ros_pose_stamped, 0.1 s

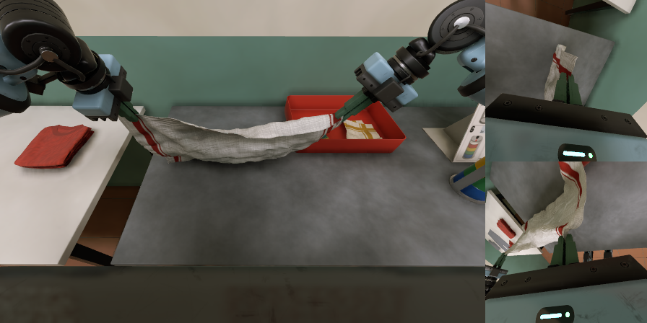R 525 -238 278, 6 50 -86, -29 -82 -50, 2. L 516 260 284, 38 1 -92, 92 0 38, 2. Base. Head 0 52. Camera 161 0 562, 62 0 -79, 0 -100 0
right_pose: {position: {x: 0.5251, y: -0.2383, z: 0.2783}, orientation: {x: -0.953, y: 0.148, z: 0.009, w: 0.262}}
right_gripper: {position: 0.0022}
left_pose: {position: {x: 0.5162, y: 0.2598, z: 0.2840}, orientation: {x: 0.694, y: 0.693, z: 0.140, w: 0.134}}
left_gripper: {position: 0.0021}
base: {forward: 0.0000, left: 0.0000, turn_left: 0.000}
head: {pan: 0.001, tilt: 0.906}

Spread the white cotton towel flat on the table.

right_pose: {position: {x: 0.4962, y: -0.2381, z: 0.2624}, orientation: {x: -0.958, y: 0.131, z: 0.008, w: 0.255}}
right_gripper: {position: 0.0000}
left_pose: {position: {x: 0.4876, y: 0.2597, z: 0.2681}, orientation: {x: 0.696, y: 0.695, z: 0.128, w: 0.122}}
left_gripper: {position: 0.0055}
base: {forward: -0.0001, left: 0.0000, turn_left: 0.000}
